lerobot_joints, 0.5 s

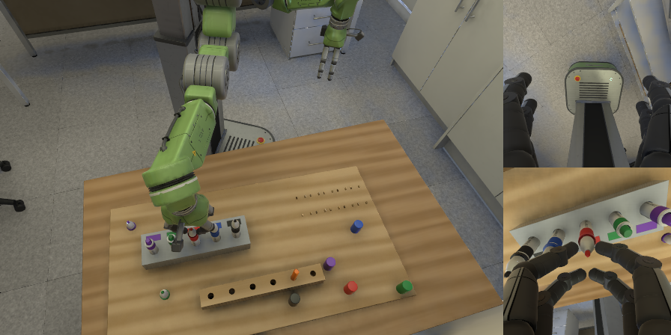R joints 80 17 79 10 118 148 -154, 155 -676 132, -5 13 -99, -98 -22 2, 19, tips 18 -17 146, 18 17 146, -18 9 144, -18 -9 144. L joints -24 -40 89 67 114 155 -132, 384 59 79, 0 0 -100, 0 -100 0, 126, tips 18 74 147, 18 -74 147, -18 -74 147, -18 74 147. Torso joints 660. Base. Camera 354 -933 831, -13 53 -84, 96 26 2
{"right_j1.pos": 80.5, "right_j2.pos": 16.6, "right_j3.pos": 78.9, "right_j4.pos": 9.7, "right_j5.pos": 117.9, "right_j6.pos": 148.4, "right_j7.pos": -153.8, "right_grip.pos": 15, "right_thumb_x.pos": 18.2, "right_thumb_y.pos": -17.2, "right_thumb_z.pos": 146.2, "right_index_x.pos": 18.4, "right_index_y.pos": 17.3, "right_index_z.pos": 145.7, "right_middle_x.pos": -18.4, "right_middle_y.pos": 9.1, "right_middle_z.pos": 143.8, "right_ring_x.pos": -18.4, "right_ring_y.pos": -9.1, "right_ring_z.pos": 143.6, "left_j1.pos": -24.2, "left_j2.pos": -40.2, "left_j3.pos": 88.6, "left_j4.pos": 66.8, "left_j5.pos": 114.3, "left_j6.pos": 154.6, "left_j7.pos": -131.5, "left_grip.pos": 100, "left_thumb_x.pos": 18.4, "left_thumb_y.pos": 74.0, "left_thumb_z.pos": 146.6, "left_index_x.pos": 18.4, "left_index_y.pos": -74.1, "left_index_z.pos": 146.5, "left_middle_x.pos": -18.4, "left_middle_y.pos": -74.1, "left_middle_z.pos": 146.5, "left_ring_x.pos": -18.4, "left_ring_y.pos": 74.1, "left_ring_z.pos": 146.5, "t1.pos": 660.2, "forward.pos": 0.0, "left.pos": 0.0, "turn_left.pos": 0.0}

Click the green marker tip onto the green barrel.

{"right_j1.pos": 80.3, "right_j2.pos": 18.7, "right_j3.pos": 80.5, "right_j4.pos": 14.0, "right_j5.pos": 110.6, "right_j6.pos": 157.9, "right_j7.pos": -132.0, "right_grip.pos": 23, "right_thumb_x.pos": 18.2, "right_thumb_y.pos": -22.4, "right_thumb_z.pos": 146.2, "right_index_x.pos": 18.4, "right_index_y.pos": 22.7, "right_index_z.pos": 146.7, "right_middle_x.pos": -18.4, "right_middle_y.pos": 22.5, "right_middle_z.pos": 146.8, "right_ring_x.pos": -18.4, "right_ring_y.pos": -22.5, "right_ring_z.pos": 146.5, "left_j1.pos": -24.2, "left_j2.pos": -40.6, "left_j3.pos": 90.1, "left_j4.pos": 66.0, "left_j5.pos": 113.6, "left_j6.pos": 155.4, "left_j7.pos": -132.1, "left_grip.pos": 100, "left_thumb_x.pos": 18.4, "left_thumb_y.pos": 74.0, "left_thumb_z.pos": 146.6, "left_index_x.pos": 18.4, "left_index_y.pos": -74.1, "left_index_z.pos": 146.5, "left_middle_x.pos": -18.4, "left_middle_y.pos": -74.1, "left_middle_z.pos": 146.5, "left_ring_x.pos": -18.4, "left_ring_y.pos": 74.1, "left_ring_z.pos": 146.5, "t1.pos": 654.9, "forward.pos": 0.0, "left.pos": 0.0, "turn_left.pos": 0.0}
